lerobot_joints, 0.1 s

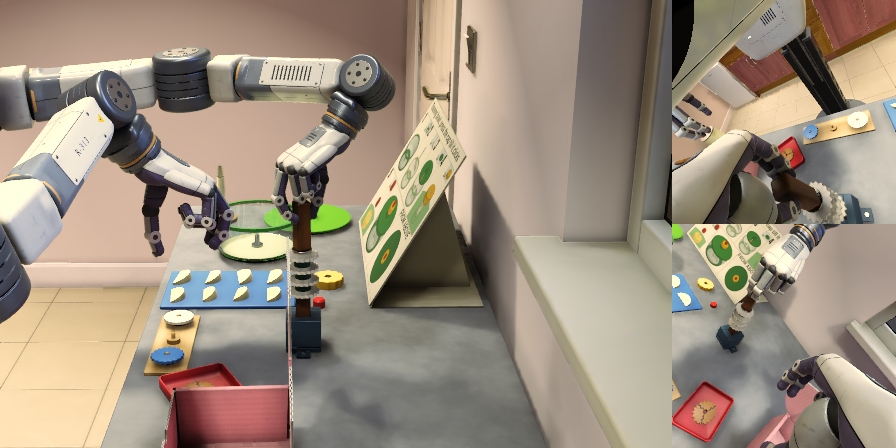R joints 89 53 -70 132 73 -83 53, 449 -126 266, 0 0 -100, 90 43 0, 58, tips 15 10 124, 24 83 126, 7 83 125, -10 40 66, -21 39 59. L joints 95 10 -92 37 127 -114 -118, 598 99 229, -1 -1 -100, 90 44 -1, 18, tips 15 -30 124, 23 -62 125, 7 -63 125, -10 -43 56, -22 -42 51. Torso joints 692. Base. Camera 622 -1368 736, 2 94 -34, 100 -2 0
{"right_j1.pos": 88.8, "right_j2.pos": 52.7, "right_j3.pos": -69.6, "right_j4.pos": 131.9, "right_j5.pos": 72.7, "right_j6.pos": -82.9, "right_j7.pos": 53.1, "right_grip.pos": 60, "right_thumb_x.pos": 15.0, "right_thumb_y.pos": 10.5, "right_thumb_z.pos": 124.5, "right_index_x.pos": 23.9, "right_index_y.pos": 83.4, "right_index_z.pos": 125.5, "right_middle_x.pos": 6.5, "right_middle_y.pos": 83.5, "right_middle_z.pos": 125.3, "right_ring_x.pos": -10.1, "right_ring_y.pos": 40.0, "right_ring_z.pos": 66.1, "right_little_x.pos": -21.2, "right_little_y.pos": 39.1, "right_little_z.pos": 59.3, "left_j1.pos": 95.2, "left_j2.pos": 10.1, "left_j3.pos": -91.9, "left_j4.pos": 37.5, "left_j5.pos": 126.8, "left_j6.pos": -113.7, "left_j7.pos": -118.3, "left_grip.pos": 19, "left_thumb_x.pos": 14.8, "left_thumb_y.pos": -29.7, "left_thumb_z.pos": 124.2, "left_index_x.pos": 23.1, "left_index_y.pos": -62.3, "left_index_z.pos": 125.4, "left_middle_x.pos": 6.5, "left_middle_y.pos": -62.9, "left_middle_z.pos": 125.0, "left_ring_x.pos": -10.1, "left_ring_y.pos": -43.1, "left_ring_z.pos": 55.7, "left_little_x.pos": -21.9, "left_little_y.pos": -41.8, "left_little_z.pos": 51.0, "t1.pos": 692.3, "forward.pos": 0.0, "left.pos": 0.0, "turn_left.pos": 0.0}

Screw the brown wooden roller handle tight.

{"right_j1.pos": 88.9, "right_j2.pos": 52.6, "right_j3.pos": -69.6, "right_j4.pos": 131.8, "right_j5.pos": 72.7, "right_j6.pos": -82.9, "right_j7.pos": 53.2, "right_grip.pos": 60, "right_thumb_x.pos": 15.2, "right_thumb_y.pos": 10.5, "right_thumb_z.pos": 124.5, "right_index_x.pos": 23.9, "right_index_y.pos": 83.7, "right_index_z.pos": 125.5, "right_middle_x.pos": 6.5, "right_middle_y.pos": 83.6, "right_middle_z.pos": 125.4, "right_ring_x.pos": -10.2, "right_ring_y.pos": 39.9, "right_ring_z.pos": 66.1, "right_little_x.pos": -21.7, "right_little_y.pos": 39.1, "right_little_z.pos": 59.3, "left_j1.pos": 97.0, "left_j2.pos": 8.5, "left_j3.pos": -97.7, "left_j4.pos": 35.7, "left_j5.pos": 129.7, "left_j6.pos": -114.5, "left_j7.pos": -123.5, "left_grip.pos": 5, "left_thumb_x.pos": 14.8, "left_thumb_y.pos": -30.1, "left_thumb_z.pos": 123.7, "left_index_x.pos": 23.1, "left_index_y.pos": -62.3, "left_index_z.pos": 124.9, "left_middle_x.pos": 6.5, "left_middle_y.pos": -62.9, "left_middle_z.pos": 124.5, "left_ring_x.pos": -10.4, "left_ring_y.pos": -42.5, "left_ring_z.pos": 55.9, "left_little_x.pos": -21.2, "left_little_y.pos": -41.1, "left_little_z.pos": 51.5, "t1.pos": 692.1, "forward.pos": 0.0, "left.pos": 0.0, "turn_left.pos": 0.0}
